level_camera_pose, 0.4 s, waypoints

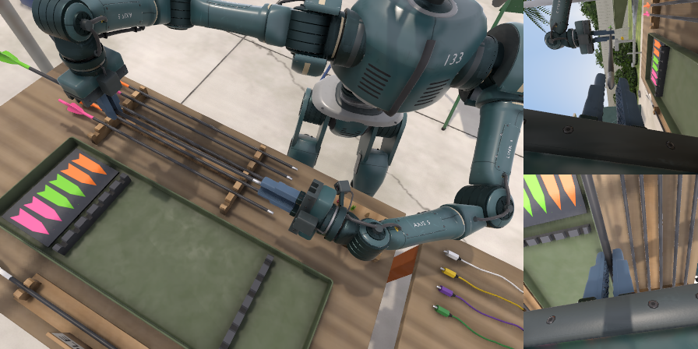R -277 498 426, 0 100 0, 46 0 89, 7. L 53 496 254, -88 0 47, -15 95 -27, 15. Base. Camera 1517, 8 87 49, 100 -9 0
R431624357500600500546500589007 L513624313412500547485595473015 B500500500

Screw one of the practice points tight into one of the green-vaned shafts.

R431624357500600500545500589000 L513624314412500547528580553015
